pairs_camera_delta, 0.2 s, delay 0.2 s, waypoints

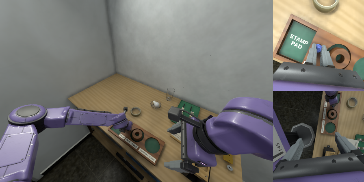R 112 177 312, -34 58 74, 31 -67 67, 94. L -61 252 687, 14 48 87, 95 20 -26, 16. Base. Head 6 38. Camera 673, 0 -79 -62

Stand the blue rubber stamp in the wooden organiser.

R: position x=+0 y=+0 z=+0 | L: position x=+0 y=+9 z=+8 rotation rx=+0.0 ry=+0.1 rz=-0.1 grip=-16 | base forward=+0 left=+0 turn_left=+0.0
